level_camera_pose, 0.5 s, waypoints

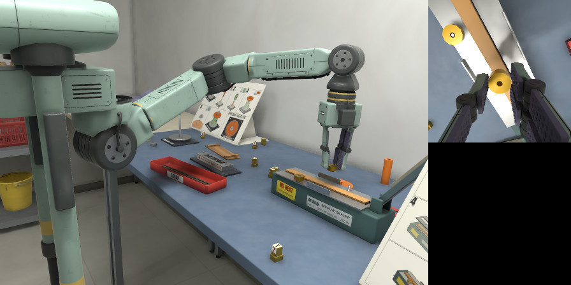R 302 254 774, -1 100 0, 99 1 11, 25. Base. Camera 1246, 1 27 96, 100 -2 0
R576564443499600500599501511025 B500500500

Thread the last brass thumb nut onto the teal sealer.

R586568439500600500584500554017
